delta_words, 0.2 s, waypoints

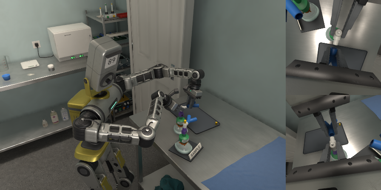R 213 799 1195, 71 62 34, 43 1 -90, 19. L 268 799 1220, -19 98 -10, -43 0 90, 21. Base. Camera 981, -1 51 86, 100 3 0

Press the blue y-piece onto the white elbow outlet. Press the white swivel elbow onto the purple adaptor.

R right 0 close 19 L left 15 near 7 tipaway 0 close 20 B500500500
